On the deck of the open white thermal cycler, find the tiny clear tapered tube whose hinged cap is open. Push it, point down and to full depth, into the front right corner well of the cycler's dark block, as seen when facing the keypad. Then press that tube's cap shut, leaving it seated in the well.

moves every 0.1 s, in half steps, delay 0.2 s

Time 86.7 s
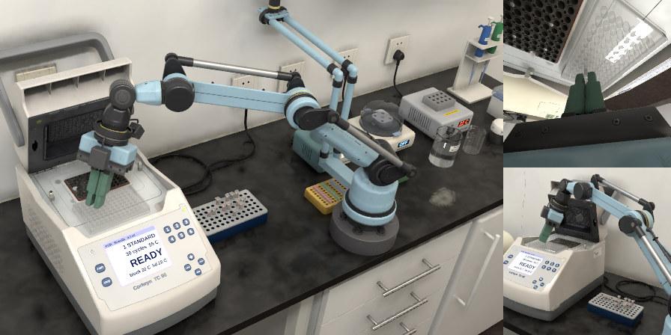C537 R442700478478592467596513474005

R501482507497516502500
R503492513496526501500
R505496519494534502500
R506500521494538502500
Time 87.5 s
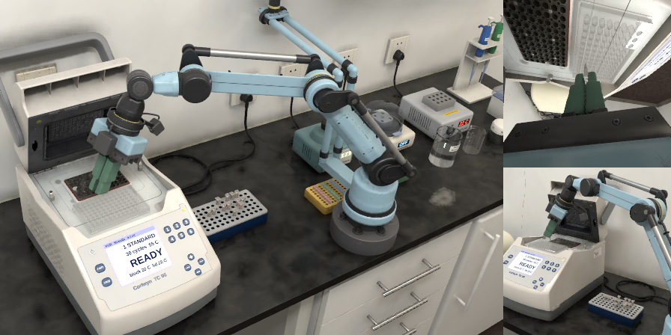C537 R444696484464589472579513441006

R506500521495540504500
R506500524495538504500
R506498524494538502500
R506498524494538502500
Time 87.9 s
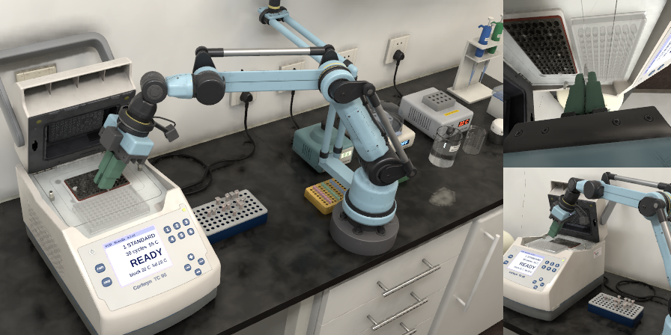C537 R445696488456588480560512421006

R507500522494540502500
R507500522494540502500
R507500522494540502500
R508500524494540502500
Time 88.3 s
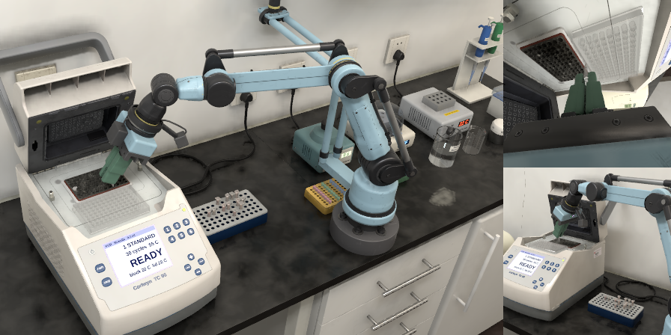C537 R446695493450586489536509407006

R508500524494540502500
R508500524495538504500
R508500524495538504500
R508500524494540502500
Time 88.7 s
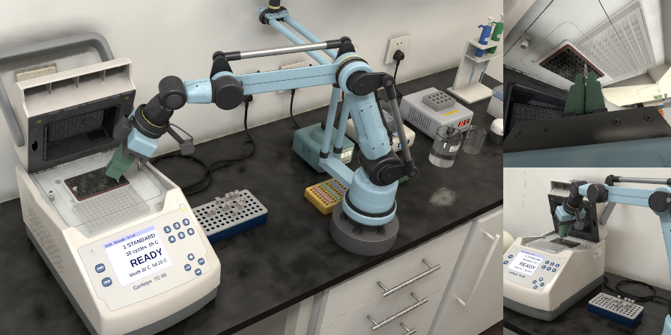C537 R448695498447585500509506401006

R508500524494540502500
R509500521494536502500
R508502517494530502500
R506512511496520501500
